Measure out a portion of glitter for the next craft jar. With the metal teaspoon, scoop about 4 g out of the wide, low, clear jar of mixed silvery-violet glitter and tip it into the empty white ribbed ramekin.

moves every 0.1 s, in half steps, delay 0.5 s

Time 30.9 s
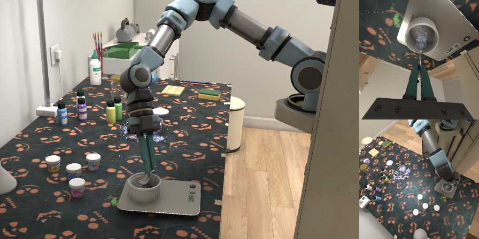C522 R490633491524579444592500540007e520538590

R500498500496500498500
hold
hold
hold
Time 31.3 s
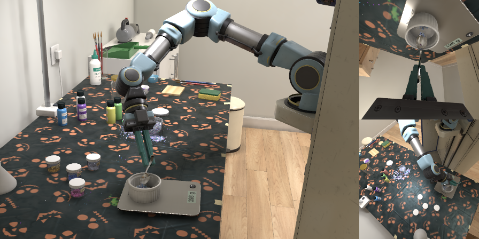C522 R489630493531564430592500540007e520552603

hold
hold
hold
hold
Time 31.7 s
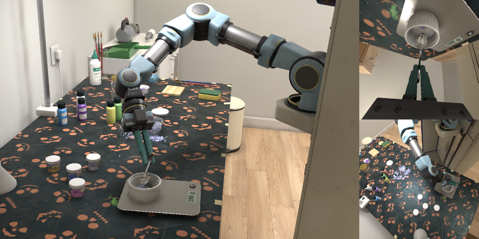C522 R489630493531562428592500540007e520554603

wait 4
R505480493513500505500
R507462488526500511500
R506458500532502516500
R501466524533502514500
R492480564528504512500
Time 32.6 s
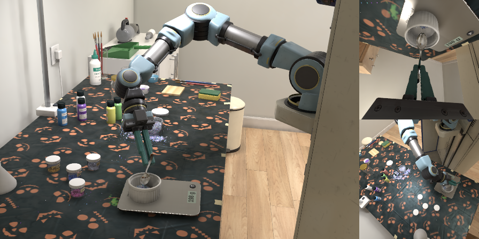C522 R489630493531563429592500540007e520553603

R486500596521504507500
R483508612517506505500
R482508614517506507500
R484508615517504507500e537480535
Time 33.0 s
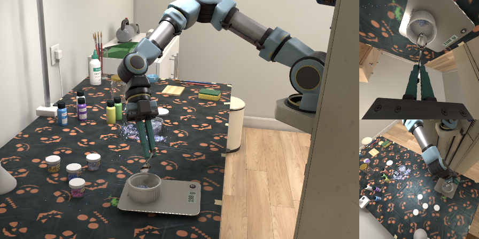C522 R489622495524579444592500539007e525532593

R487510614517504505500e534482532
R491510613517506505500e534480527
R496510613517506505500
R499510615517506505500
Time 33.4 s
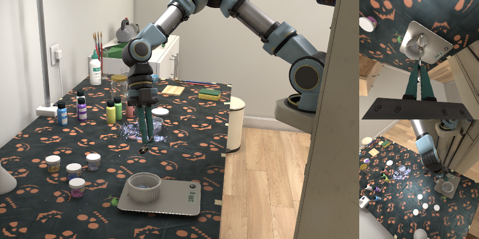C522 R486623517517588455594500535007e533523599

R502510614517506505500
R506512615517506505500
R511512613517506505500
R513512612517504505500
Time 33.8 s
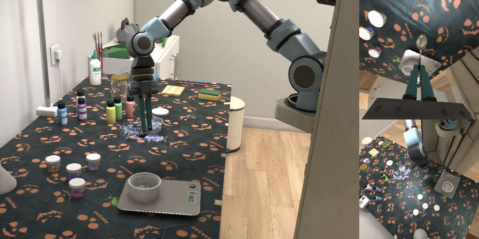C522 R483626542512593466595500531007e541520606

R515512613517504505500
R515512613517506505500
R516512607516506503500
R511508581513504501500
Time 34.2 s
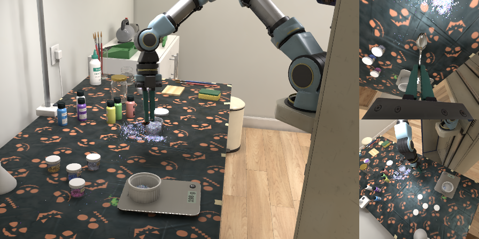C522 R485629568507597477596500527007e549515610

R507504551510502502500
R504502526
R502500512
hold
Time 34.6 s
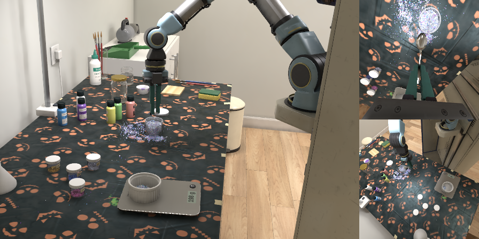C522 R488632592503599489597500523007e556513613

R502498501
hold
hold
hold
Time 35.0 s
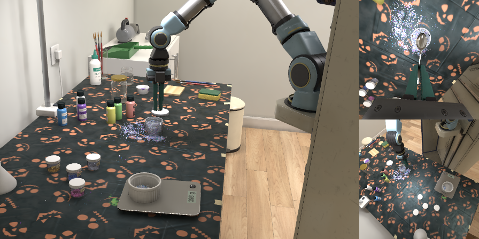C522 R489633599502600493598500522007e557513614

hold
hold
hold
hold
R500498500
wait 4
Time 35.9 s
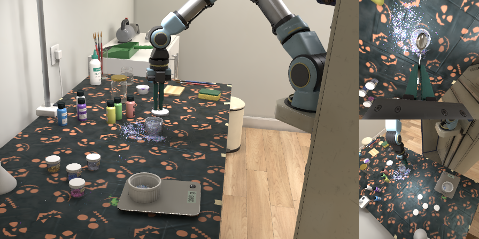C522 R489633600502600493598500522007e557513614

hold
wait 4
R500500500488500497500
R501500503476500496500e514544554
R500502504467502495500
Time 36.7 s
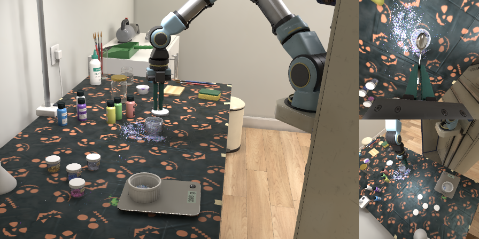C522 R489633600502600493598500522007e557513614

R500500504464500493500
R501500503463500491500
R501500503463500491500
R498502504462500493500
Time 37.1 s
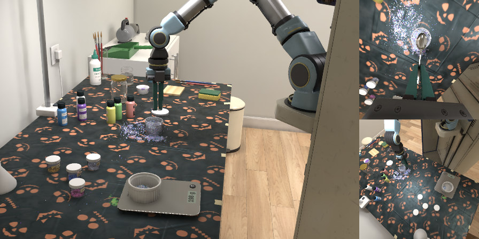C522 R489633600504599484598500522007e559517620

R498502506464500493500
R500510506472500495500
R500518506480500496500
R500526506498500499500
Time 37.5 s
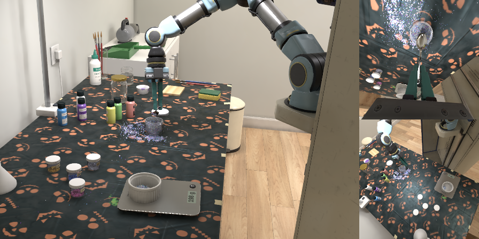C522 R488633601510590458598500522007e561531632

R500530506516500503500
R500526504528500505500
R500520504532500507500
R499516502532500507500
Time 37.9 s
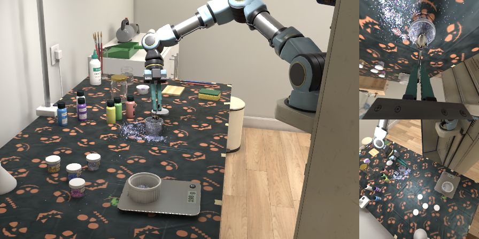C522 R488636602513578439598500521007e560545639

R500516500532500507500
R501514498534500508500
R503514493534500508500
R504512491532500507500
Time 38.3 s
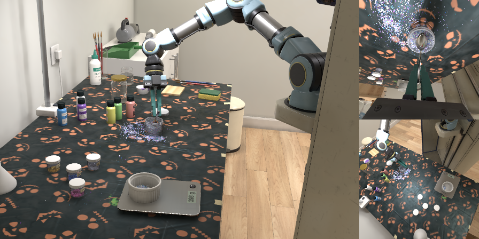C522 R488642603510589456598500522007e559540636

R502510490532500507500
R502508490532500507500
R502506490532500507500
R503502493532500507500e468460426
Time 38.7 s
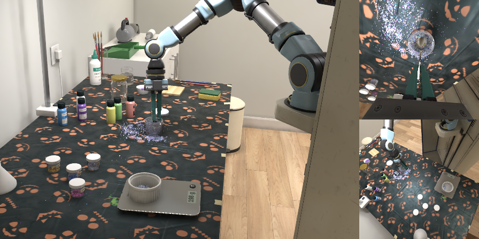C522 R488646603506597476598500521007e555528626

R503500493532500507500
R503494493532500507500
R501488492530500506500
R502486494526500506500
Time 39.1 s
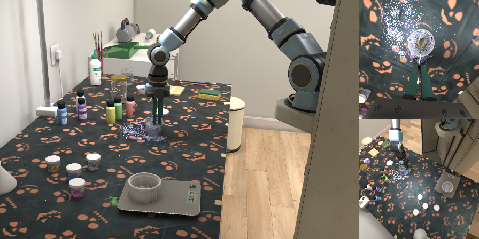C522 R488648601500600500598500521007e549518612

R502486496520500504500
hold
R500496500
hold
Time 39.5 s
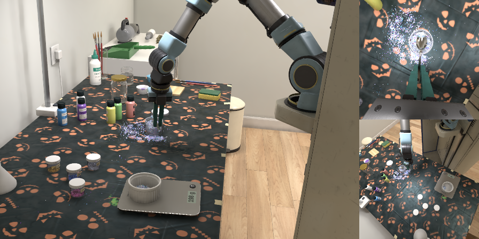C522 R489647599495597523598500522007e542510594

hold
hold
hold
hold
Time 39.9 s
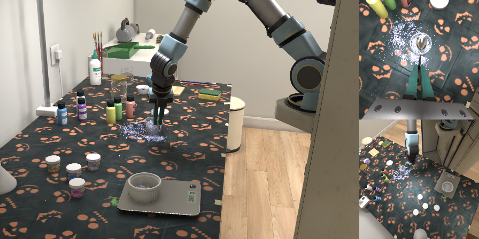C522 R489645599493595531598500522007e541508587

hold
hold
hold
hold
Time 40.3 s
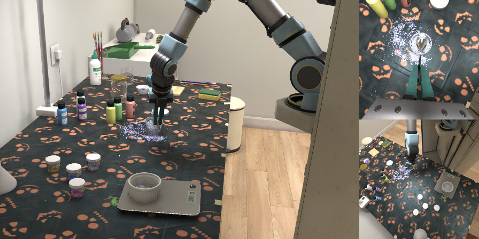C522 R489645599493595531598500522007e541508587

hold
hold
hold
hold
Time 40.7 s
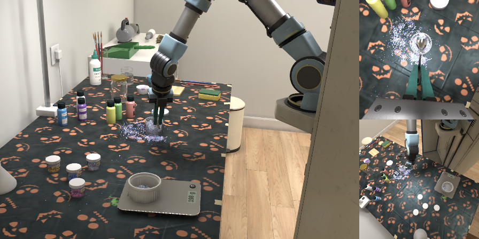C522 R489646599493595531598500522007e541508587

R500488494
R500480485
R498480462
R493486439500498500500
